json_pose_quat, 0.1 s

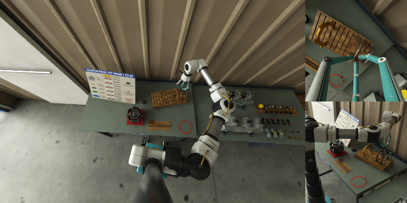R 659 -155 208, -1 0 -100, 35 -94 -1, 17, tips 0 -15 199, 13 7 200, -13 7 199. Base. Camera 40 5 1121, 41 9 -91, 20 -98 0
{"arm": {"position": [0.659, -0.155, 0.208], "rotation": [0.003, -0.984, -0.178, 0.003], "gripper": 0.017, "thumb": [0.000, -0.015, 0.199], "index": [0.013, 0.007, 0.200], "middle": [-0.013, 0.007, 0.199]}, "base": [0.000, 0.000, 0.000]}

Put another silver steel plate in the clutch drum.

{"arm": {"position": [0.661, -0.158, 0.160], "rotation": [0.001, -0.983, -0.181, -0.001], "gripper": 0.005, "thumb": [0.000, -0.012, 0.198], "index": [0.007, 0.004, 0.198], "middle": [-0.007, 0.005, 0.197]}}
